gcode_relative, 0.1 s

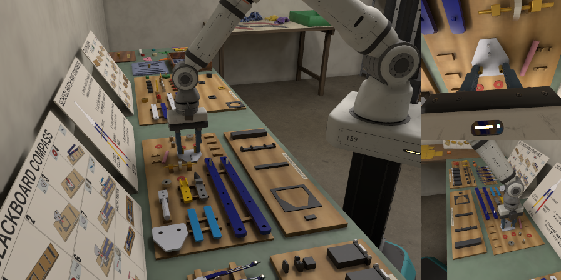R 400 -451 20, 0 0 -100, 72 -69 0, 45. Base. Camera 1147 132 511, -74 -50 -44, -55 83 -1

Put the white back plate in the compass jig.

G91 G1 X-0.1 Y-0.3 Z0.8 A0.4 B0.0 C0.0 S35.4
